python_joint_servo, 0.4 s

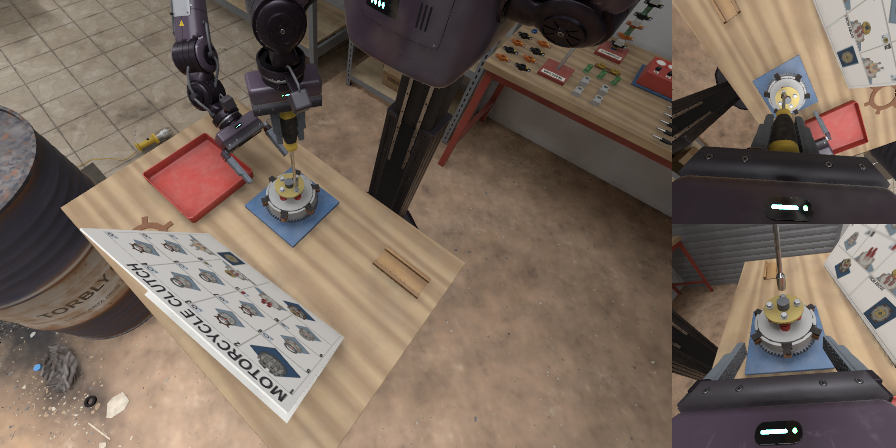R joints 73 74 -124 107 -15 33 -149, 337 -178 936, 0 84 -54, 100 -1 0, 110. L joints 141 -7 -124 114 -32 32 -91, 342 -66 1121, 0 -2 -100, 84 -54 1, 29. Torso joints 861. Base. Camera 611 255 1539, -38 -28 -88, -65 76 4
right.servo_j([1.282, 1.293, -2.172, 1.868, -0.254, 0.584, -2.596])
right.gripper.move(0.110)
left.servo_j([2.463, -0.124, -2.170, 1.983, -0.559, 0.554, -1.586])
left.gripper.move(0.029)
torso.move(0.861)
base.move(0.000, 0.000, 0.000)

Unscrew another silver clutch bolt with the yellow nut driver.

right.servo_j([1.282, 1.292, -2.171, 1.868, -0.254, 0.583, -2.595])
left.servo_j([2.468, -0.168, -2.216, 1.970, -0.496, 0.550, -2.330])
left.gripper.move(0.000)
